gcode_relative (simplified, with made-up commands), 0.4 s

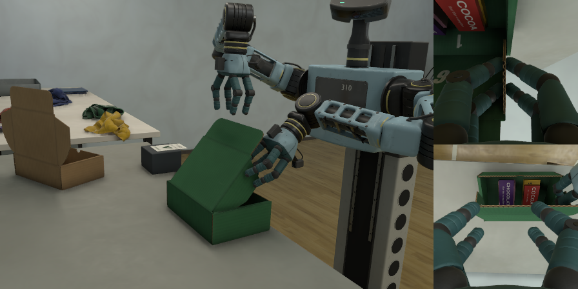R 468 -35 1060, 4 -1 -100, 0 100 -1, 60, tips 19 -38 131, 19 38 131, -19 38 131, -19 -38 131. L 503 118 923, 77 0 -64, 1 100 1, 0, tips 19 5 131, 19 -8 131, -19 -8 130, -19 5 130. Base. Camera 1021 816 1210, -50 -83 -24, -86 51 2

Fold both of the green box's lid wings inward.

T1 G91 G1 X-2.5 Y21.6 Z-32.2 A0.3 B1.3 C-0.1 S60.1
T2 G91 G1 X-4.4 Y1.3 Z3.7 A0.0 B0.0 C0.0 S12.7
T2 M100 (thumb) 0.0 22.3 5.5
T2 M100 (index) 0.0 -26.6 9.3
T2 M100 (middle) 0.0 -25.8 8.6
T2 M100 (ring) 0.0 25.4 8.3
